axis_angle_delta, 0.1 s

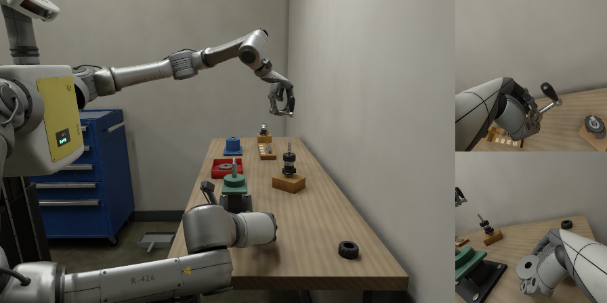R 627 -245 31, 0 81 -59, 100 -1 0, 32, tips 13 17 134, 16 83 135, 7 47 74, -11 43 65. L 800 158 251, 0 0 -100, -93 -36 0, 23, tips 15 -31 134, 26 -70 135, 7 -69 135, -11 -47 60. Camera 523 -889 413, 7 96 -28, 100 -9 -3

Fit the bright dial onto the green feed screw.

right position: 0.0 0.3 3.8; rotation: 0.31 -0.94 0.15 0.1; gripper: 1.7; thumb: 0.2 2.5 -0.5; index: 0.3 -2.4 -0.5; middle: 0.0 0.0 -0.2; ring: 0.0 0.1 -0.2
left position: -0.1 0.0 0.2; rotation: -0.76 -0.65 0.03 0.1; gripper: 0.8; thumb: 0.0 -2.2 -0.7; index: -0.3 1.4 -0.4; middle: -0.1 0.8 -0.3; ring: 0.0 0.1 0.0
